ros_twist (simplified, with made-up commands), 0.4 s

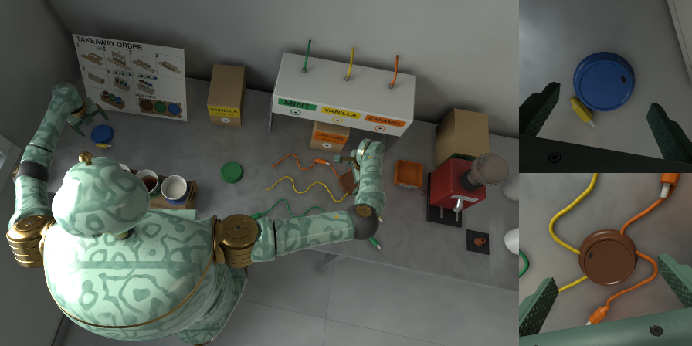R 357 -642 84, 0 0 -100, 100 9 0, 110. L 571 346 78, 4 -1 -100, 65 -76 3, 96. Base. Camera -105 -281 1277, 37 -1 -93, 0 -100 1

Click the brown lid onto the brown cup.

right_twist: {linear: {x: 0.000, y: 0.000, z: 0.000}, angular: {x: 0.00, y: 0.00, z: 0.00}}
right_gripper: {position: 0.110}
left_twist: {linear: {x: -0.092, y: -0.074, z: -0.050}, angular: {x: -0.26, y: -0.46, z: 1.20}}
left_gripper: {position: 0.030}
cmd_vel: {linear: {x: 0.000, y: 0.000}, angular: {z: 0.000}}
